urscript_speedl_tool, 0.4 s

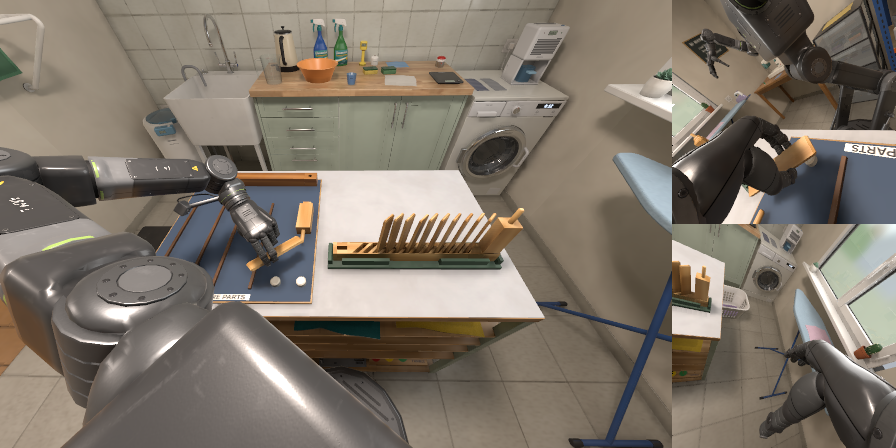R 541 218 -79, 0 100 0, 59 0 81, 96, tips 15 -12 123, 21 106 124, 4 106 125, -13 107 122, -28 104 102. L -180 474 310, 22 96 -20, -65 30 70, 26, tips 15 -26 124, 24 -68 125, 7 -68 125, -10 -42 56, -22 -42 51. Base. Head 36 48. Camera 1412, -1 75 66, 100 1 0

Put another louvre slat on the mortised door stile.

speedl(in_tool([0.000, 0.000, 0.000, 0.00, 0.00, 0.00]), a=5) # right
rq_move(0) # right
set_thumb([0.000, 0.000, 0.000]) # right
set_index([0.000, 0.000, 0.000]) # right
set_middle([0.000, 0.000, 0.000]) # right
set_ring([0.000, 0.000, 0.000]) # right
set_little([0.000, 0.000, 0.000]) # right
speedl(in_tool([-0.088, -0.063, -0.020, 0.32, 0.15, -0.62]), a=5) # left
rq_move(223) # left
set_thumb([0.000, 0.000, 0.000]) # left
set_index([0.000, 0.000, 0.000]) # left
set_middle([0.000, 0.000, 0.000]) # left
set_ring([0.000, 0.000, 0.000]) # left
set_little([0.000, 0.000, 0.000]) # left
set_base([0.000, 0.000, 0.000])
set_head([0.00, 0.00])
